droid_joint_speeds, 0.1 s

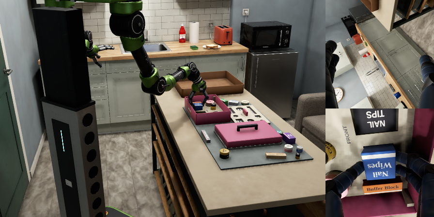R joints 0 23 74 -28 -71 -132, 647 -265 60, -4 2 -100, -70 71 4, 45, tips 0 -32 145, 12 31 147, -12 31 147. L joints 26 -3 142 0 -109 -48, 499 351 315, 89 -10 -45, -36 45 -82, 126, tips 0 75 145, 12 -74 147, -12 -74 147. Torso joints 756. Base. Camera -1055 -1222 827, 75 54 -38, 58 -82 -2

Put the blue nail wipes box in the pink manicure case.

[0.00, 0.00, 0.00, 0.00, 0.00, 0.00, 0.60, 0.000, -0.015, 0.001, 0.000, 0.014, 0.001, 0.000, 0.014, 0.001, 0.00, 0.00, 0.00, 0.00, 0.00, 0.00, 0.00, 0.000, 0.000, 0.000, 0.000, 0.000, 0.000, 0.000, 0.000, 0.000, 0.000, 0.000, 0.000, 0.00]
